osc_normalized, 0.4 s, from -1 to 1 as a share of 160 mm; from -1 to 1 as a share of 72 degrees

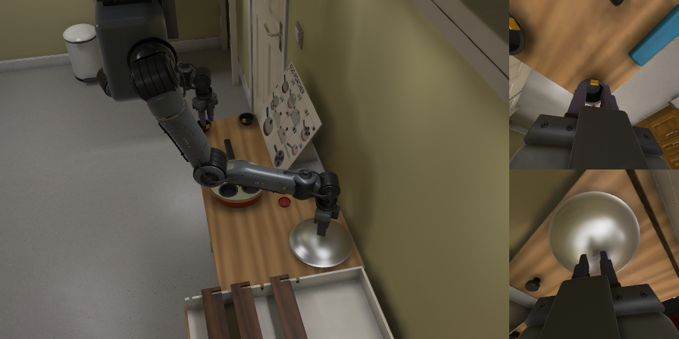R 504 -352 78, 0 0 -100, -51 -86 -1, 24. L 209 318 69, 0 0 -100, -87 -49 0, 29. Base. Camera 65 -1381 1428, 14 70 -70, 98 -21 -1

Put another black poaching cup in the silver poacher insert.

[0.000, 0.000, 0.000, 0.000, 0.000, 0.000, 0.49, 0.003, 0.001, -0.066, 0.000, 0.000, 0.000, 0.37, 0.000, 0.000, 0.000]
